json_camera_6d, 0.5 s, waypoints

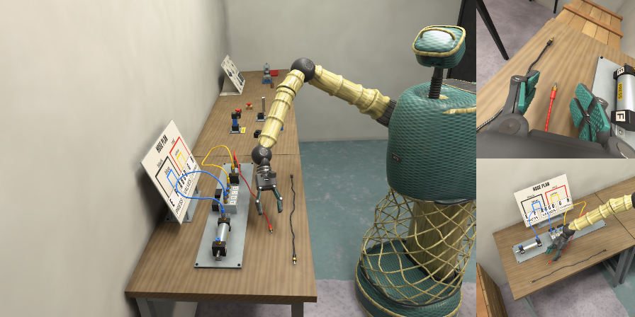R 127 204 1387, 13 94 -31, -99 11 -6, 67. Base. Camera 1793, -8 -88 -46
{"arm": {"position": [0.127, 0.204, 1.387], "rotation": [0.025, -0.313, -0.950, -0.992, 0.111, -0.063], "gripper": 0.067}, "base": [0.000, 0.000, 0.000]}

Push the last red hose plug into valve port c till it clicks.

{"arm": {"position": [0.128, 0.211, 1.386], "rotation": [0.014, -0.319, -0.948, -0.992, 0.113, -0.052], "gripper": 0.067}, "base": [0.000, 0.000, 0.000]}
